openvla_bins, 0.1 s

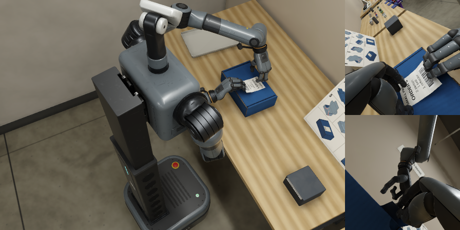R 331 -140 1630, 93 2 36, 28 -68 -68, 0, tips 17 42 123, 24 55 125, 6 54 124, -13 49 121. L 402 -195 1637, -4 38 92, -47 -82 32, 40, tips 17 -18 123, 26 -75 125, 6 -75 125, -13 -40 67. Base. Camera 2219, -5 -54 -84

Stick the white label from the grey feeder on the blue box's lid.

128 128 128 128 128 128 0 128 128 128 128 128 128 128 128 128 128 128 128 128 131 133 128 128 128 107 128 128 128 128 128 128 128 128 128 128 128 128 128 128 128
